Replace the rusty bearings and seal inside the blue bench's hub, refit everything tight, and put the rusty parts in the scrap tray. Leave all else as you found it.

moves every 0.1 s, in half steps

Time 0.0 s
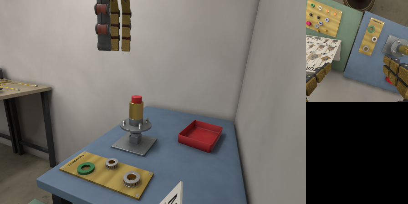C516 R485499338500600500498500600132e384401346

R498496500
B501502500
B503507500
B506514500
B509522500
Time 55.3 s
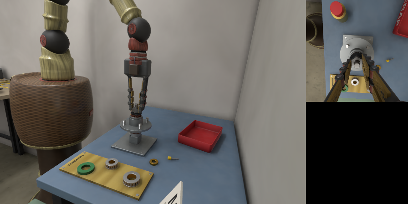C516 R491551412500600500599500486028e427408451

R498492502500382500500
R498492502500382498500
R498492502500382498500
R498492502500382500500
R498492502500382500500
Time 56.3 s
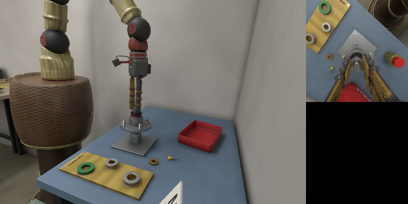C516 R491551412500600499455501589028e427408451

R498490502500382500500
R498490502500382500500
R498490502500382500500
R498490502500382500500
R498490502500382500500
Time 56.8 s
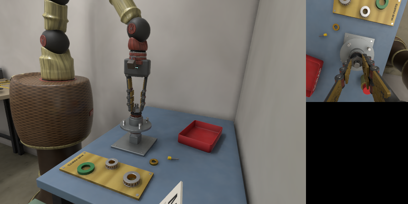C516 R491551412501600500400501501028e427407451

R498490502500382500500
R498490502500382500500
R498490502500390500500
R498490502500432500500
R498490502500474500500
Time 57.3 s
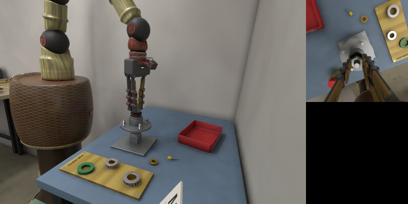C516 R491551412501600500433500426028e427407451

hold
hold
R498490502500500500512
hold
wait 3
Re515500493
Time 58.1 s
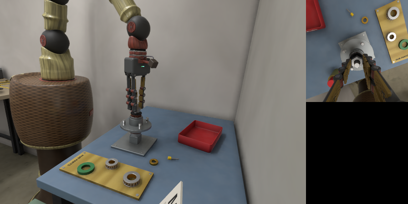C516 R491549411501600500434501425036e426407451

hold
hold
R500498502500508500500
R497498504500550500500
R497500504500594500500
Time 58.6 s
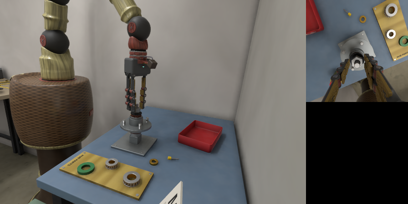C516 R491550412501600500423501436040e427407451

R497500504500614500500
R498498502500616500500
R498496502500616500500
R498496502500618500500
R498498502500618500500
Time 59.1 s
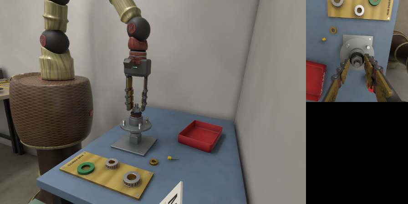C516 R491550412501600500403501526040e427407451

R498498502500618500500
R498496502500618500500
R498496502500618500500
R498496502500616500500
R498496502500616500500
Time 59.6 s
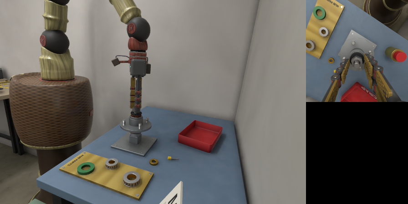C516 R491551412501600500489500599040e427407451

R498496502500618500500
R498498502500618500500
R498498502500618500500
R497496504500618500500
R497496504500618500500
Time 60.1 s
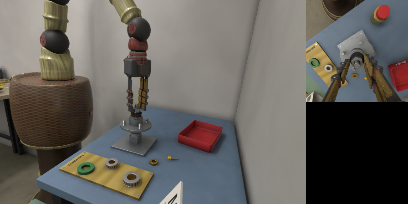C516 R491551412500600500584500555040e427407451

R498496502500616500500
R498496502500616500500
R498496502500618500500
R498498502500618500500
R498498502500618500500
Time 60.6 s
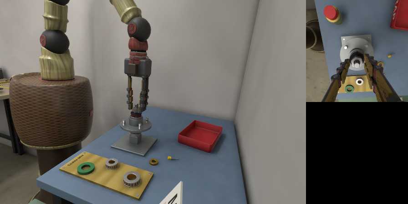C516 R491551412500600500587500452040e428407451

R497498504500618500500
R497496504500610500460
R498496502498568500500
R498496502498524500500
R497496504500504500500
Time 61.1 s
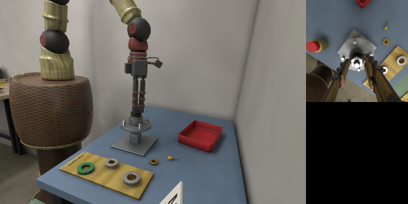C516 R491551412500600500532500405040e428407451

hold
hold
hold
hold
hold
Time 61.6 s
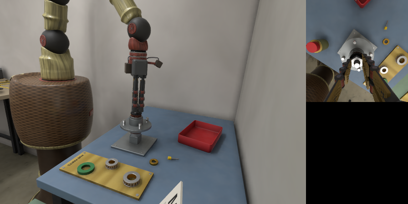C516 R491551412500600500531500405029e427407451

hold
R498496502500492500500
R498494502500452500500
R498492502500408498500
R498492502500386498500
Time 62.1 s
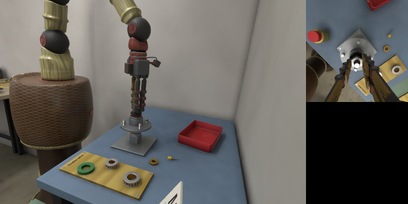C516 R491551412500600500562500421028e427407451

R498492502500382500500
R498492502500382500500
R497492504500382500500
R497492504500382500500
R497492504500382500500
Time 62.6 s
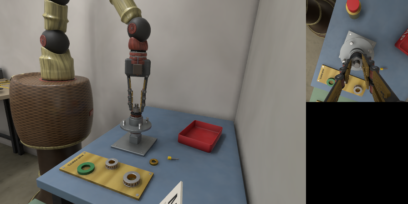C516 R491551412500600500598500519028e427407451

R498492502500384500500
R498492502500384500500
R498494502500382500500
R500496502500382500500
R500498502500382500500
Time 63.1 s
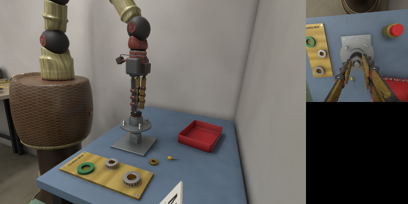C516 R491550412501600500529500596028e427407451

R498498502500382500500
R496496501500382500500
R498494502500382500500
R498496502500382500500
R497496504500382500500
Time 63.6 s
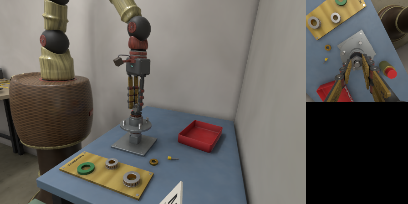C516 R491550412500600500428500570028e427407451

R497496504500384500500
R498496502500384498500
R498496502500382498500
R498496502500382500500
R498494502500382500500
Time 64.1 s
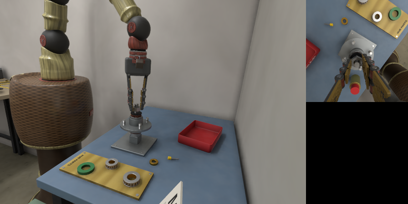C516 R491550412500600500405500469028e427407451

R500496502500390500500
R498496502500430498500
hold
hold
hold
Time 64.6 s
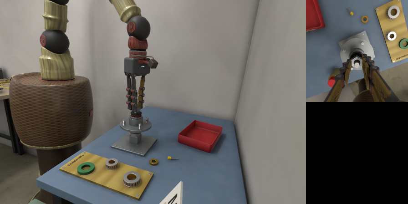C516 R491550412501600500434501425028e427407451

R498484502
R500470502
R498456502
R492450501
R463448492500506500500
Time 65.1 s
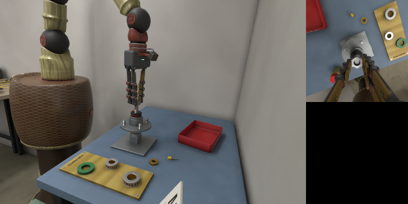C516 R490542412501600500433501425028e423404453

R430458482500512502500
R407490476500518500500
R403526473500522500500
R413558477500522502500
R428574480500524502500
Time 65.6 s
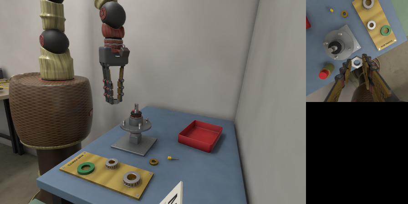C516 R469544405501600501422501437028e412400452

R442590484498524502500
R453596488498524502500
R463600494498524502500
R472602497498522500500
R482602499498518500500
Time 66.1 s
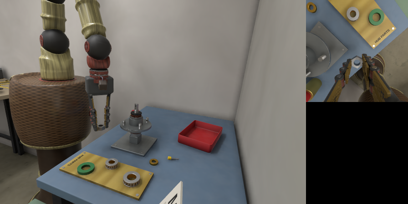C516 R457570401500600501410500456028e419412440

R490594500498514500500
R496568501498508500500
R500540502
R500518502
R497512504
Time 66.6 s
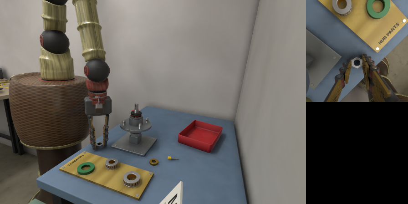C516 R456587401500600500408500462028e426423432

hold
hold
R500500502500500500511
hold
hold
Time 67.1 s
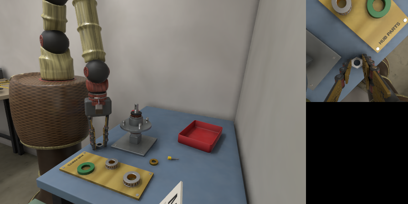C516 R456588401500600500408500462029e426423432

hold
hold
R498496502
hold
hold
hold
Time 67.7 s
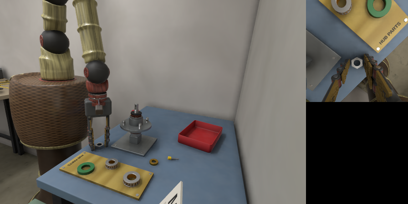C516 R456588401500600500408500462039e426423431

R500470502500502500517
R500440502
R502412502500506498500
R503398505500510500500
R511388504500512500500
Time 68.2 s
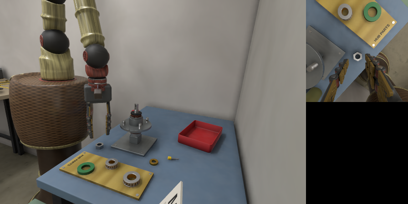C516 R457572401501600499406501466050e419412439

R519390507502514500500
R531394509502516500500
R541398511502516502500
R556408518500516502500
R569420522500516500500
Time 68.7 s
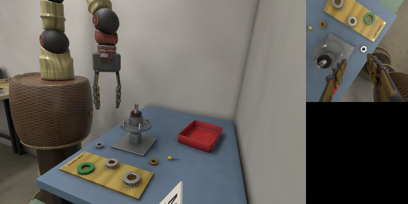C516 R466545404500600499402500480056e412400452

R583440526502516500500
R593466528502514500500
R589508527500512500500
R575542525500510498500
R544562516
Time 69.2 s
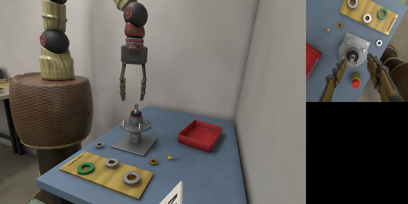C516 R489541411499600500400499492056e422403453

R513568506
R495556503
R495538503
R498518502
hold
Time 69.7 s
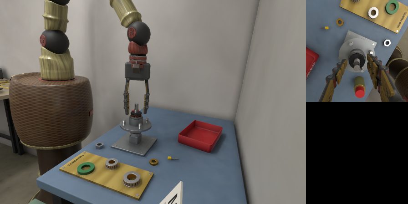C516 R491554412500600500400500492056e429409450

hold
R498496502500500500460
R498496502500500500460
R498496502500500500460
hold
R498496502500500500460
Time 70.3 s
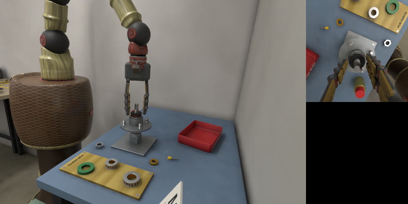C516 R491554412500600500400500492048e429409450

R498496502500500500460
R498496502500500500490
R498496502500500500490
R498496502498500500490
hold
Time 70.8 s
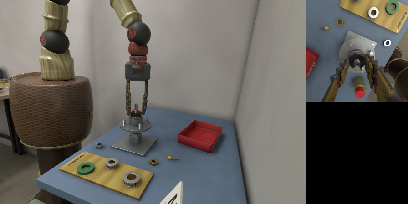C516 R491554412500600500400500492042e429409450

R497496504
Re514500492
hold
hold
hold
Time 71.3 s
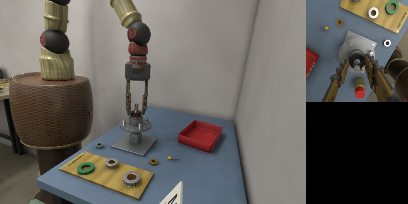C516 R491554412500600500400500492042e429409450

hold
hold
R498480502
R498460502
R498438502
R504428503500502500500
